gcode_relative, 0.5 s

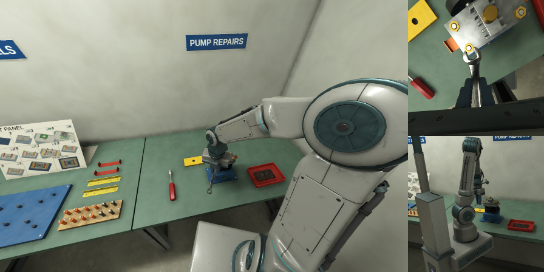R 361 181 171, -2 -1 -100, -10 -99 1, 13. Base. Head 11 43. Camera 2 165 724, 72 14 -68, 19 -98 0

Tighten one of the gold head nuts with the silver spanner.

G91 G1 X-6.7 Y-1.7 Z-0.2 A-0.4 B0.4 C-0.3 S0.0
M100 (base) 0.3 0.0 0.0
